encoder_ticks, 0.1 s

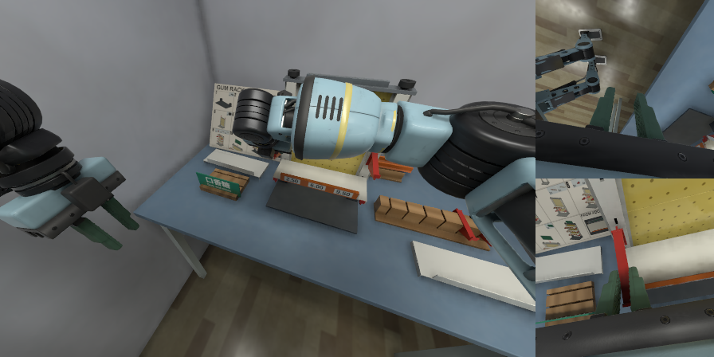R joints 129 8 -93 83 55 -93 95, 648 -28 233, 64 -24 -73, -35 -94 0, 13. L joints 109 64 -56 128 -70 102 -35, 378 251 242, -8 -21 -97, 97 -22 -3, 28. Torso joints 336. Base. Head 0 43. Camera 220 0 521, 73 0 -69, 0 -100 0
3520,2137,985,2995,2674,993,3131,13,3290,2772,1416,3503,1249,3210,1647,28,336,0,0,2048,2047,2542

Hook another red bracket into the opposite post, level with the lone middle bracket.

3520,2139,985,2994,2673,994,3129,0,3290,2772,1416,3503,1249,3210,1647,28,336,0,0,2048,2047,2543
